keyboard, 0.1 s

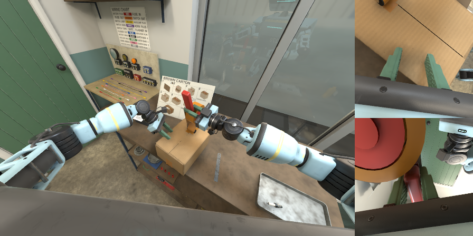R 52 343 438, -77 -1 64, -60 38 -71, 22. L -45 513 421, 63 76 -14, -22 0 -98, 40. Base. Head 6 43. Camera 660, 0 68 73, 100 0 0

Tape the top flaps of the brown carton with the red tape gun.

R> a3 s4 x22 L> a1 f7
